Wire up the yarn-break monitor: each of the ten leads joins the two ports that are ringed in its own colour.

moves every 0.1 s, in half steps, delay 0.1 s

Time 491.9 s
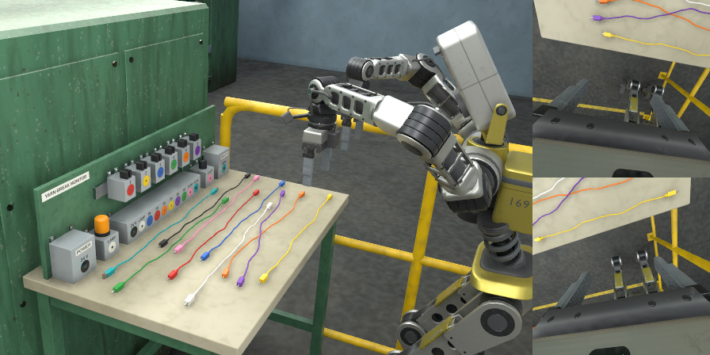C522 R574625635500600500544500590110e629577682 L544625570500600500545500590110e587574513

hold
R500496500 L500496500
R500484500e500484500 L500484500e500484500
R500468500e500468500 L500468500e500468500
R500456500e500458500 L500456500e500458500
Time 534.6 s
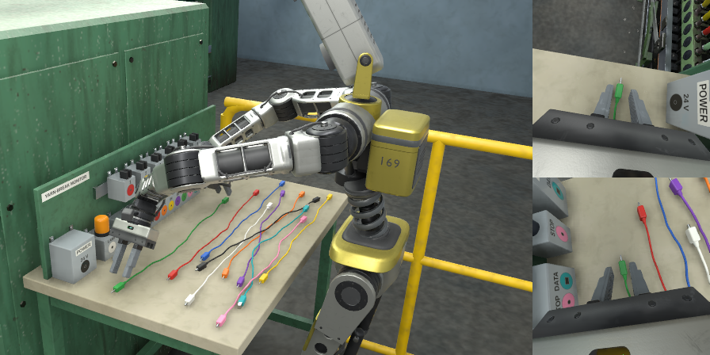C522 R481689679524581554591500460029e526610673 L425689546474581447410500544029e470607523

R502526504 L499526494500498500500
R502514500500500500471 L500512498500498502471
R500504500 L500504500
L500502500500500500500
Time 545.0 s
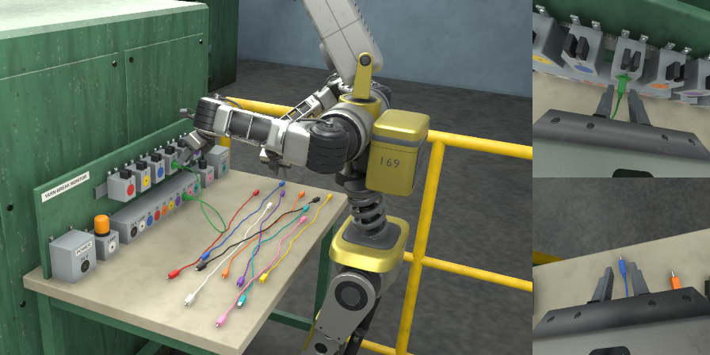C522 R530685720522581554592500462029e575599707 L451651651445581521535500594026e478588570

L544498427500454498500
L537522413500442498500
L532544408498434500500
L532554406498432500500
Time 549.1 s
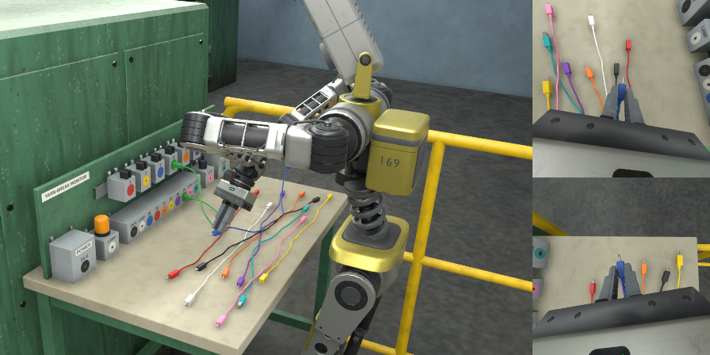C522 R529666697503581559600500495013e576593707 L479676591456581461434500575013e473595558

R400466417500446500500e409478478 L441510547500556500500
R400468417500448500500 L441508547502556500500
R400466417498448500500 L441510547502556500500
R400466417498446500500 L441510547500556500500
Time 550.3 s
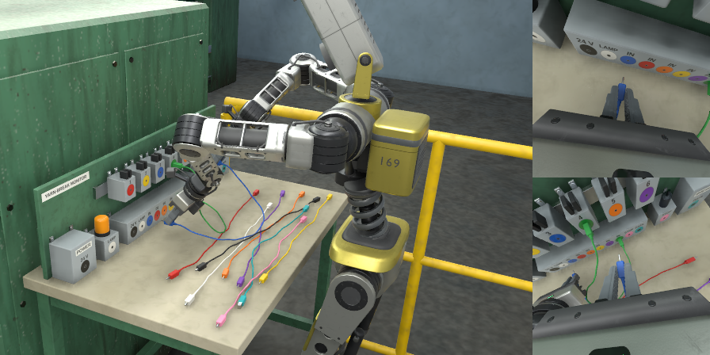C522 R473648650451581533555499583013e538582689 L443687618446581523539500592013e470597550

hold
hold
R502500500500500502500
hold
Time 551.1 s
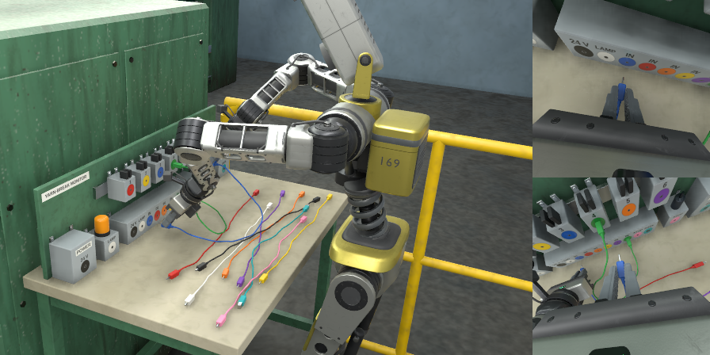C522 R472648648450581531553501585013e538582689 L441688620446581523539500592013e471599551

L467500514e502518502
R500502500 L471500511
L475498511
L479498510
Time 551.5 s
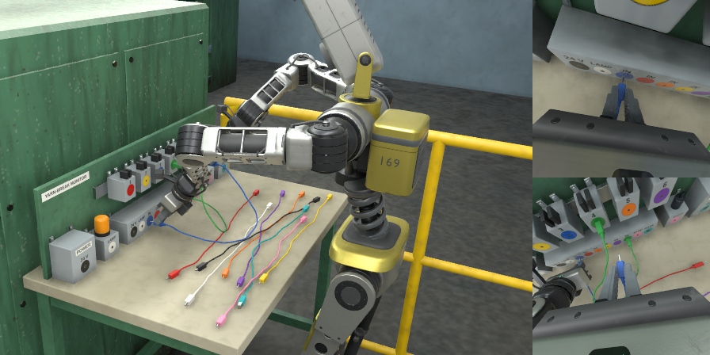C522 R472648648450581531553500585013e538583689 L435688622446581523539500592013e471601552

L477498511
L475500511
L471500511
hold
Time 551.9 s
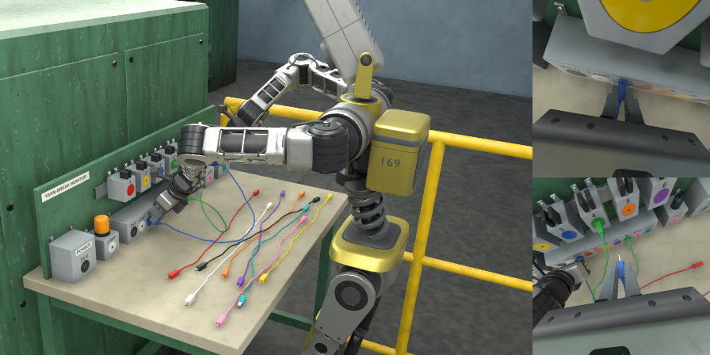C522 R472648648449581531553501585013e538583689 L432688624447582522539500592013e472602554

hold
R496504502500500498500 L490498503
L500498498
R498500500 L504498498
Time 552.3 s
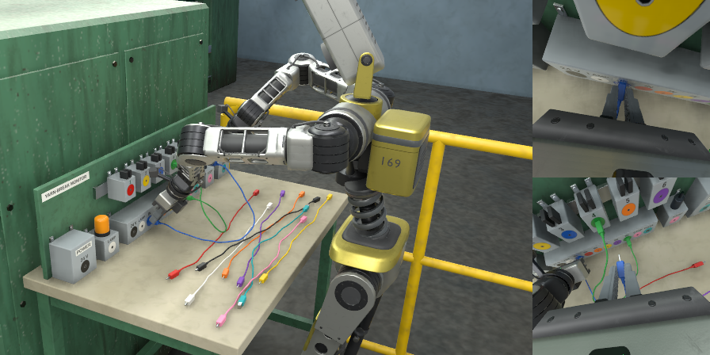C522 R472648649450581531553500585013e538583689 L432688624447582523539500592013e472602553

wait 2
L502498500
hold
L502498500500500500513
hold
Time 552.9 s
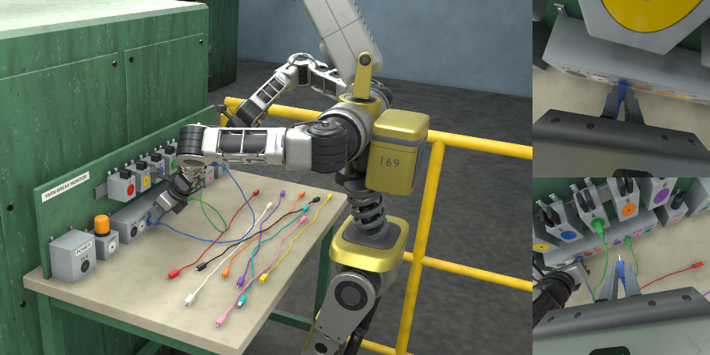C522 R472648648450581531553500585013e538582689 L432688624446581523539500592013e472602553

hold
hold
hold
hold
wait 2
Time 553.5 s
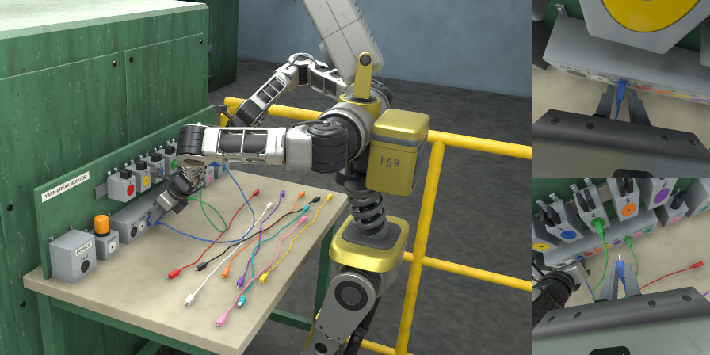C522 R472648648450581531553500585013e538582689 L433688623446581523539500592026e471602553

L504498498
L517486492
R496500496500498500500 L530472483500498500500
R480502482500496500500 L540454463500492500500
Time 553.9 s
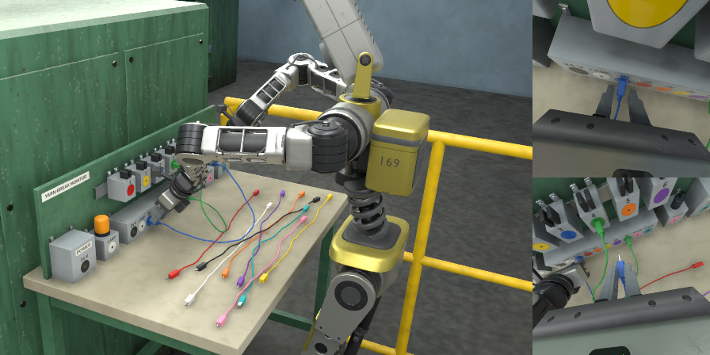C522 R472648648450581531552500585013e538583689 L436685622446581523539500592026e471599550

R458504466500492500500 L544442441498484500503
R434506449500486500500 L539438415500474500500
R423510442500484500500 L535442398500466500500
R428518454500486502500 L532446388500462500500
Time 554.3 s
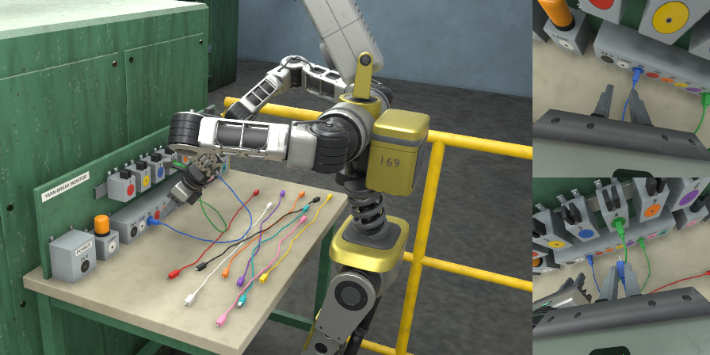C522 R459650639448581526545500589013e529585680 L445672605442581514522499597029e468589537

R440524468500488502500 L533450384498460498500
R456524481 L533450384498458498500e506462429
R468518487500496500500 L533452384498458500500
L535456381498458500500
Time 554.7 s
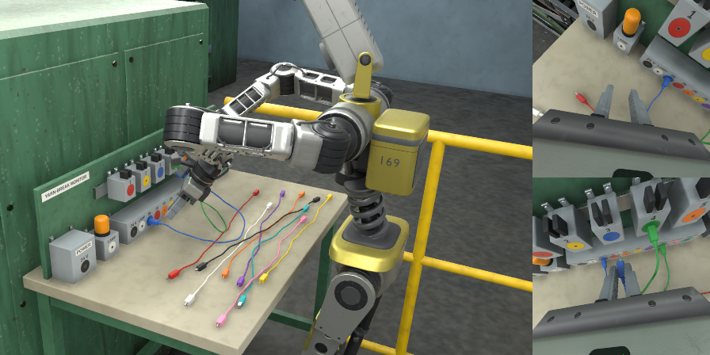C522 R449654634446581524540500592013e524588673 L452661581441581496493500600029e469582521

R496502498500498500500 L534462386500460500500
L527472400500466500500
L522484425498474498500
L512494460498484498500
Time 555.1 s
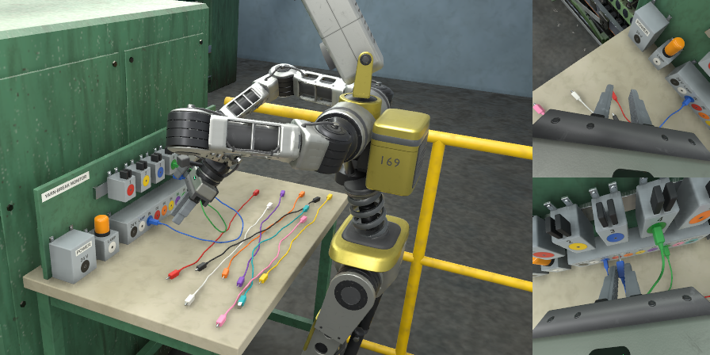C522 R449655633446581523539500592013e524589673 L458655560444581483470499595029e474580506

hold
hold
L500500500
R498500502
R489498505
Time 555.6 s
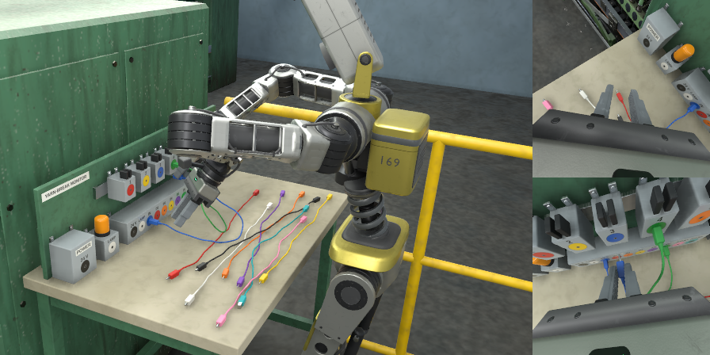C522 R448655633446581523539500592013e524589673 L458655559445581481467500594029e474580506

R477498509
R469498511
R465498514
R471498511
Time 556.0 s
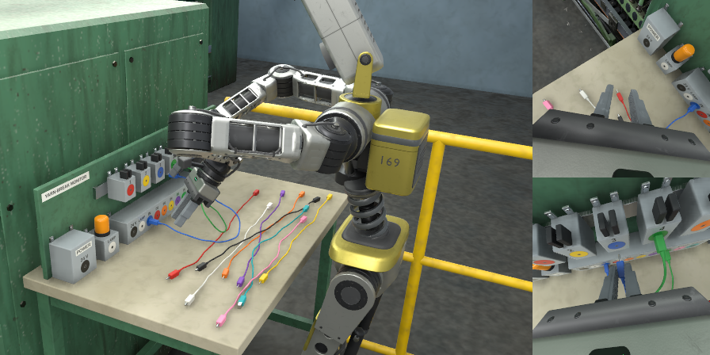C522 R443654636446581523539500592013e523589671 L458655559445581481467500594029e474579506

R475500509
R477500511
R475500511
R473500513
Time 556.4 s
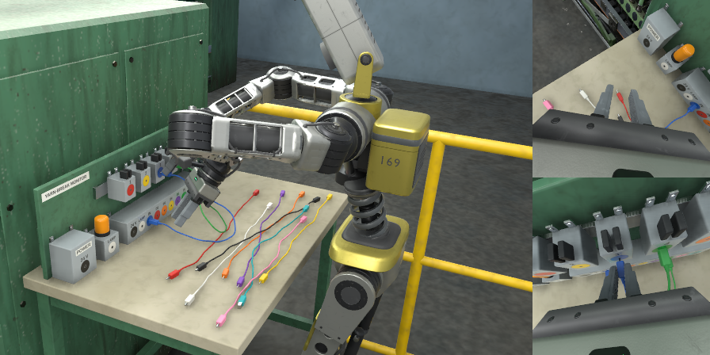C522 R439654637447582523539500592013e522590669 L458654559444581481467500594029e474579506

R471500513500500504500
R477500511
R481500510
R492500505
